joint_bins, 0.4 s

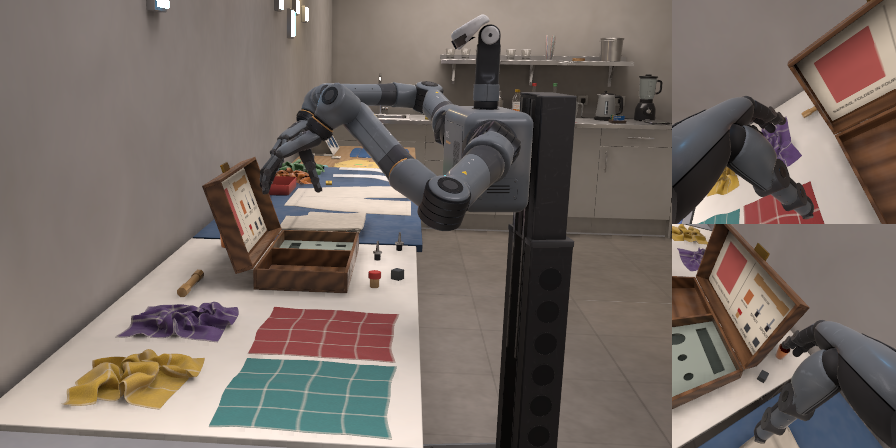R joints 22 105 -17 106 124 -55 -10, 532 -382 1091, -9 20 -98, 90 44 1, 96, tips 17 -13 122, 29 106 123, 6 107 125, -13 40 67. L joints 39 61 -19 129 54 -98 53, 545 212 1117, 0 0 -100, -100 0 0, 96, tips 17 13 122, 29 -106 123, 6 -107 125, -18 -107 121. Torso joints 664. Base. Camera 555 1974 1415, -6 -98 -21, -100 6 1

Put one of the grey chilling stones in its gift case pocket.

150 82 106 122 71 125 151 242 128 134 130 127 122 129 128 121 128 128 128 129 128 128 128 128 128 128 128 255 128 128 128 128 128 128 128 128 128 128 128 128 128 128 128 128
